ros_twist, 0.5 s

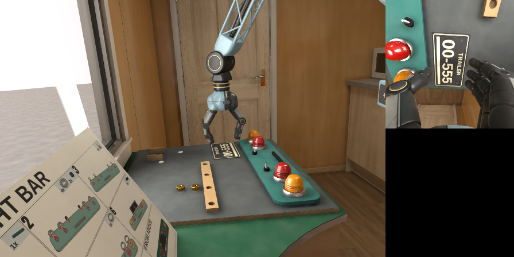R 680 -154 75, 1 0 -100, 97 24 1, 80, tips 0 -53 176, 30 51 178, 0 51 178, -30 51 178. Base. Camera 549 847 381, 24 -94 -26, -97 -22 -9

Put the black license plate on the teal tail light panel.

twist: {linear: {x: 0.008, y: 0.001, z: -0.071}, angular: {x: 0.00, y: 0.00, z: 0.00}}
gripper: {position: 0.080}
thumb: {thumb_x: 0.000, thumb_y: 0.000, thumb_z: 0.000}
index: {index_x: 0.000, index_y: 0.000, index_z: 0.000}
middle: {middle_x: 0.000, middle_y: 0.000, middle_z: 0.000}
ring: {ring_x: 0.000, ring_y: 0.000, ring_z: 0.000}
cmd_vel: {linear: {x: 0.000, y: 0.000}, angular: {z: 0.000}}
